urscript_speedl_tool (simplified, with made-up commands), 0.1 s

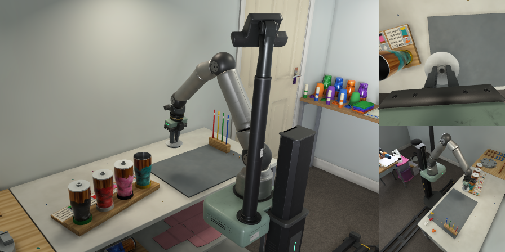R -58 767 1695, -9 99 10, 73 0 69, 20. Base. Camera 986, 1 38 93, 100 -2 0

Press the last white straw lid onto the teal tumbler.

speedl(in_tool([0.030, -0.220, -0.071, 0.02, 0.00, -0.15]), a=5)
rq_move(254)
set_base([0.000, 0.000, 0.00])
